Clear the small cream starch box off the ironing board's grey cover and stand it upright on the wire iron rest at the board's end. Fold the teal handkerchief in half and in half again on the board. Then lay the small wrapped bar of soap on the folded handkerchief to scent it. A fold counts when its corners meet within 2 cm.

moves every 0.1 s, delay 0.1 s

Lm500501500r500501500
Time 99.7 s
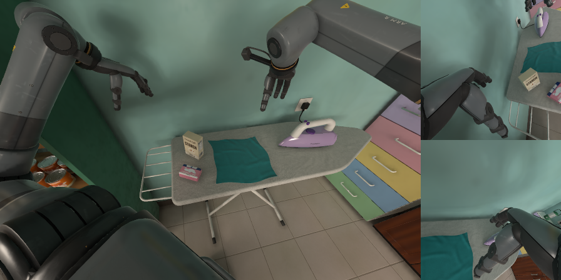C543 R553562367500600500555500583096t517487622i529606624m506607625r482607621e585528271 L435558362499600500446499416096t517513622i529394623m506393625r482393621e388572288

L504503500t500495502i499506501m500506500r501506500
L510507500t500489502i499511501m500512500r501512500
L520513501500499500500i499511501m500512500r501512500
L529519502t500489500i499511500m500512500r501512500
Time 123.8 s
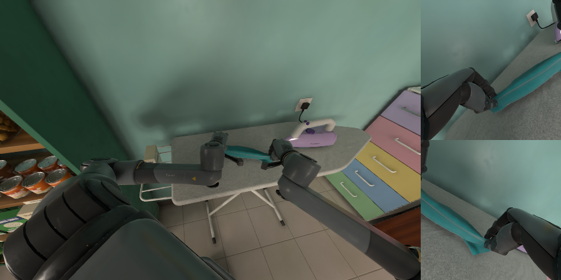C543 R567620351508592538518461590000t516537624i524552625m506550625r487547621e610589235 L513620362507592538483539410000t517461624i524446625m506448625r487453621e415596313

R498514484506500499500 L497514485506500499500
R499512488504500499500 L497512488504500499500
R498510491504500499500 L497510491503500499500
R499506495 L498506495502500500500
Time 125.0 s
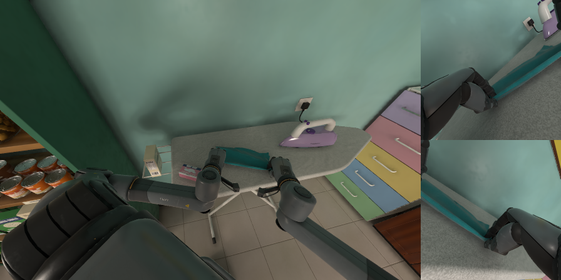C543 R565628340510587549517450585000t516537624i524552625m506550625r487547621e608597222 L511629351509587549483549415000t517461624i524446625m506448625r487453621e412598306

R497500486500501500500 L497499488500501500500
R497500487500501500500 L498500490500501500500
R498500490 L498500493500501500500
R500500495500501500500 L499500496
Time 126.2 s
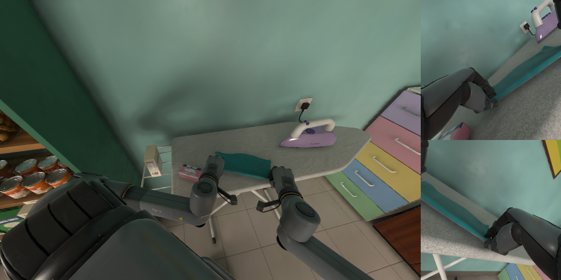C543 R563628329511586549519450584000t516537624i524552625m506550625r487547621e609598215 L509629342510587548481549415000t517461624i524446625m506448625r487453621e409599303

hold
Ri499493498
R500499500t501505498i500499499m500502499r499506501 L500499500t500496498i500500499m500499499r499494500
Rt501493500i501514502m500512500r499513501 Lt500508499i501490500m500488500r499484501
R500498500t500486500i502519500m500516500r498522501 L500499500t500516499i502482500m500483500r498477500
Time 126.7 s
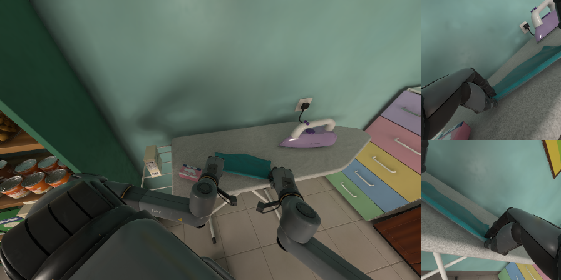C543 R563628329511587549519450584000t516537624i524552625m506551625r487549621e609598214 L509629342510587548481549415000t517461624i524446625m506448625r487452621e409599302

R500495498499499500500t500484500i502518499m500518500r499516500 L500495501498501501500t500518500m500487499e499495506
R499492497497498500500t500490500r499508499 L500490502496502501500i501491500m500490500r499489499
R499492498495495500500r499505499 L501487505493502502500
R500493499493493500500i500501500 L502486507490503503500t500502500
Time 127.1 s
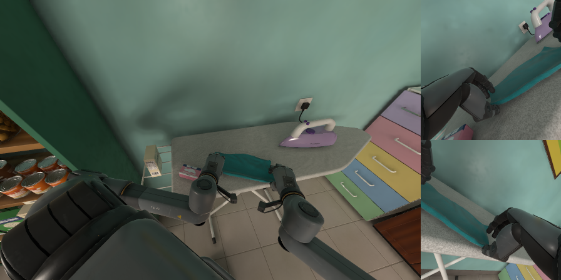C543 R563627328510587548518451585029t517524624i526570625m506568625r486568622e610596215 L509627342509588547480548414028t517475623i526429625m506433624r485430621e409597304

R501492500490491500500 L504485513487505504500e503502502
R501491500487489500500 L505485519484506504500e509511498
R500491500487488500500r500501500 L506488522484506505500t500499500e513508507
R500491500487488500500 L507491521485507505500e514498517
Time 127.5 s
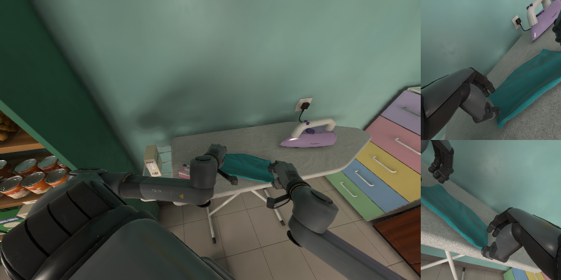C543 R563623328505593535506464593034t517522624i526572625m506572624r485572621e616587217 L510621347507596527472528408034t517479623i526428625m506428625r485427621e410597305

R502492500486488501500 L506495514489511504500
R502491500486488501500 L504497508493515503500
R501491500488487500500 L502498504496517503500
R501492500491486500500 L502498503496518502500
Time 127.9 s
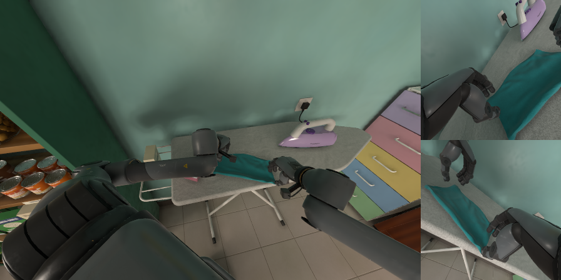C543 R563620327500599516489484598034t517522624i526572625m506572624r485572621e620572222 L512618353503600509456510411033t517478623i526428625m506428625r485427621e413595311

R503492500495485500500 L503498504496518502500
R504493500498483500500 L504498505496518502500
R503494501499482500500 L505498505496518502500
R504494501500482500500e501479504 L506498505497518502500
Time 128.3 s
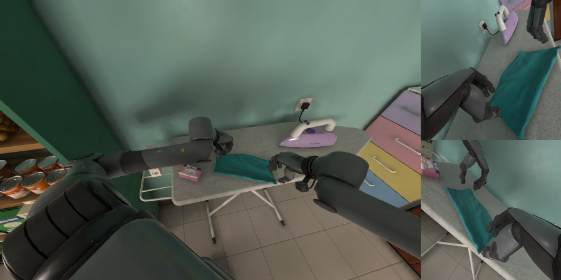C543 R564616327497600508466492594034t517522624i526572625m506572624r485572621e622562225 L513618355501600503433502426033t517478623i526428625m506428625r485427621e411589313

R504494501500482499500 L507497507499518501500
R505494502499483499500 L510496508500518500500
R505495502499482500500 L511496508500518500500
R505495503500482500500 L511497507500518500500
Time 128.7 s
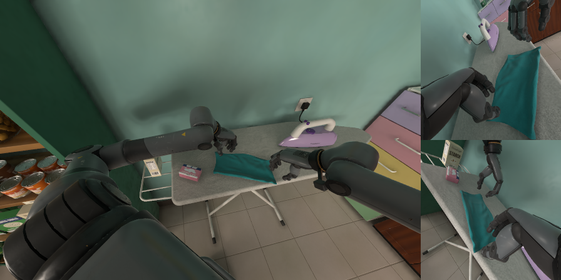C543 R566614328497600507446493584034t517522624i526572625m506572624r485572621e622555227 L516616357499600500417499444033t517478623i526428625m506428625r485427621e412585317

R506497502500482500500 L511497507500519500500
R506498503499482500500 L511497508500518499500
R506500503499482499500 L511497508500518499500
R506501503499482499500 L511496508500519500500
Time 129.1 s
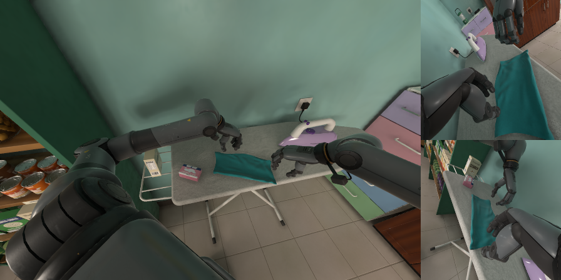C543 R568612329495600505426493566034t517522624i526572625m506572624r485572621e621555231 L521615360499600500405499469033t517478623i526428625m506428625r485427621e417583322

R507502503500482500500 L511496508500519500500
R507502503500482500500 L511497508500518500500
R506503502500482500500e493505517 L510497507500518500500
R504503502499483500500e493501516 L510496507500517500500
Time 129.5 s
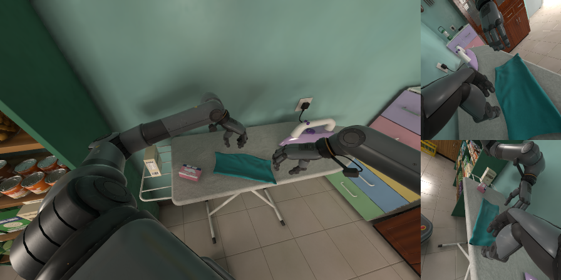C543 R571613330495600503409494541034t517522624i526572625m506572624r485572621e619558237 L526614364499600500400499499033t517478623i526428625m506428625r485427621e425583328

R503503502499488499500e494502513 L508497506500513500500
R503502501500492499500 L505498504500509500500
R502500500500496500500 L503499501500505499500
hold
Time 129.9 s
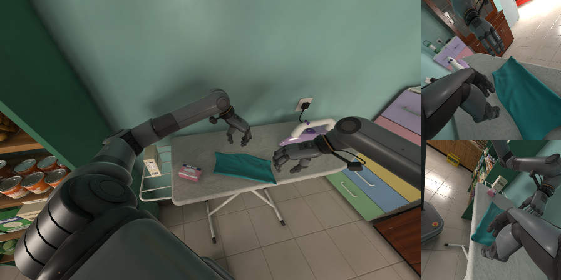C543 R573614331495600501403495523034t517522624i526572625m506572624r485572621e616559242 L530612367499600499402499520033t517478623i526428625m506428625r485427621e432582331

hold
hold
hold
hold
R497503500 L508503496
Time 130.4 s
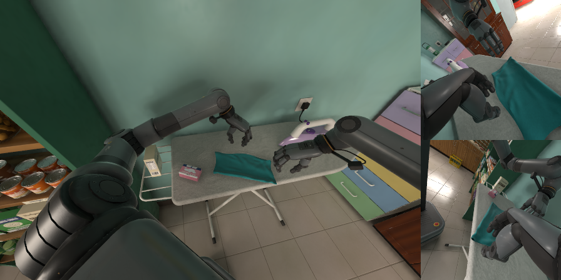C543 R573614331494600501403494522034t517522624i526572625m506572624r485572621e616559242 L530612367500600500402500522033t517478623i526428625m506428625r485427621e432582332

R493507501 L518506492
R489512501 L529510488
R487515502 L536513485
R484519502 L540515483
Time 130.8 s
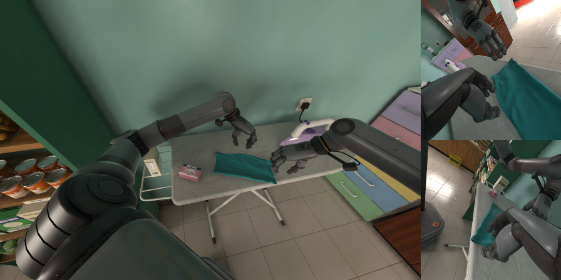C543 R571617331494600501403494522034t517522624i526572625m506572624r485572621e616561243 L537615364499600499402500521033t517478623i526428625m506428625r485427621e437584333

R484520501 L540515482
R488520501 L540515482
R494518501 L538515483
R498514500e498504502 L529518487
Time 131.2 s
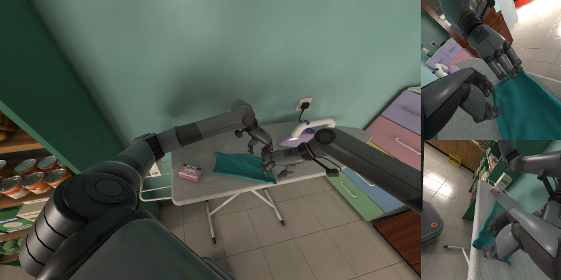C543 R564625332494600501403494522034t517522624i526572625m506572624r485572621e614565246 L554621356499600499402499521033t517478623i526428625m506428625r485427621e450588334

R499509500e499500501 L518520492
R500506500 L507517496
R499506499 L501512499500500500500
hold
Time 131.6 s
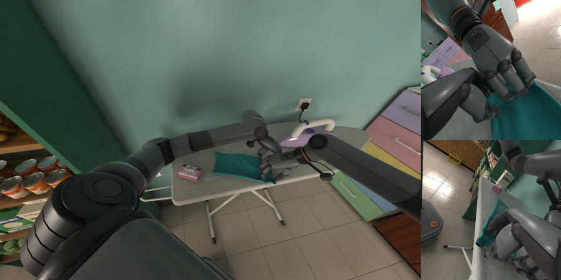C543 R564630332494600501403494522034t517522624i526572625m506572624r485572621e613567246 L563630353499600500402499521033t517478623i526428625m506428625r485427621e457592332

R500505499500500500500 L500503500
hold
hold
R499504500t501504500i500497500m500497500r500497500 L498504501t500498500i500503500m500503500r500503500
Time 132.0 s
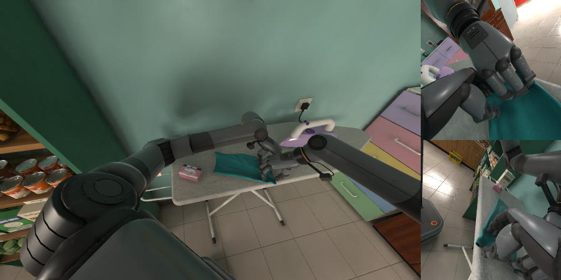C543 R564630332496600502403495522034t516521624i526572625m506572624r485572621e613567247 L564630353499600500402499521034t517478623i526428625m506429625r485427621e458592333

Rt501506500i500495500m500495500r500495500 Lt500496500i499505500m500505500r500505500
R498504501 L497504502i499505500m500505500
R497504501t501507500i500495500m500495500r500495500 L497504502t500496500i499506500m500505500r500505500
R496504501t500507500i500495500m500495500r500495500 L497504502t500496500i499506500m500505500r500505500
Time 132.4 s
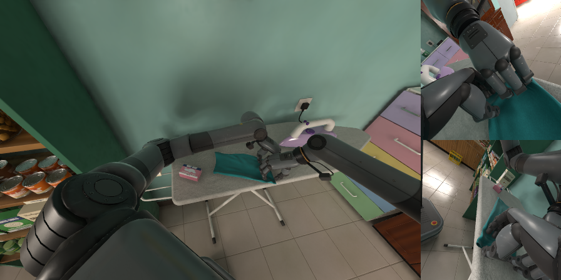C543 R563630333496600502403495522028t516523624i525567625m506567624r486568621e613567247 L563630353499600500402499521027t517476623i525433625m506433625r486432621e457592333

R497504501t500507499i500495500m500495500r500495500 L497504502t500496500i499506500m500505500r500505500
R497504501t500508499i500495500m500495500r500495500 L496504502t500496500i499506500m500505500r500505500
R497504501t501508499i500495500m500495500r500495500 Lt500496500i499506500m500505500r500505500
R497504501i499495500m500495500r500495500 L497504501t500496500i499506500m500505500r500505500
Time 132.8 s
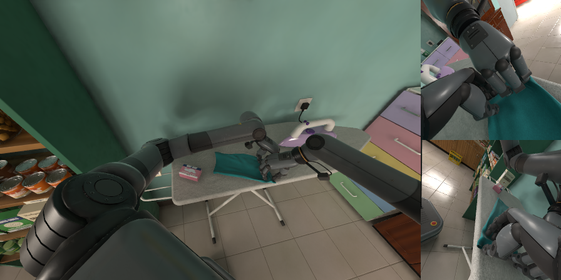C543 R562630333496600501403495522018t516527624i525561625m506561625r486562621e613567247 L562630353499600500402499521016t517472623i525440625m506439625r486438621e456592333

R497504501t501506500i499494500m500495500r500495500 L497504501t500496500i499507499m500505500r500505500
R497504501t501506500i499494500m500495500r500495500 L497504502t500496500i499507499m500505500r500505500
R497504501t501507500i499494500m500495500r500495500 L497504502t500495500i499506499m500505500r500505500
R497504501t501509499i499494499m500495500r500495500 L496504502t500495500i500505499m500506500r500505500
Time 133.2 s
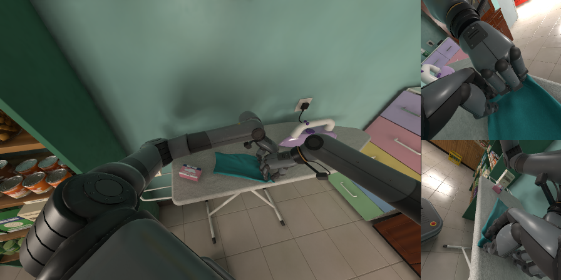C543 R562630333496600502403495522009t516530624i524555625m506555625r487555621e613567248 L561630353499600500402499522006t517469624i524447625m506445625r487444621e455592333

R497504501t501510499i499494499m500494500r500495500 L496504502t500495500i500504499m500506500r500505500
R496504501t500509499m500494500r500495500 L496504502t500494500m500506499r500505500
Rt500509499r500496500 L496505502t500494500r500504500
R497504500t501507499m500498499 Lt500493499
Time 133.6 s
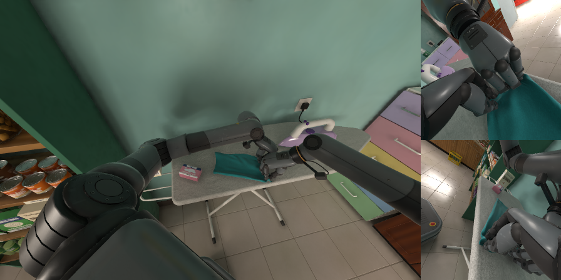C543 R560630333495600502403495522000t516534625i524550625m506550626r487550621e612567248 L560630353499600500402499522000t517465624i524448625m506450625r487450621e454592332

Rt502512497i500495498m500496498 L497505502
Rt502515496i499494498m500495498 L497505502t501490497i499507498m500505498
Lt501489497
hold
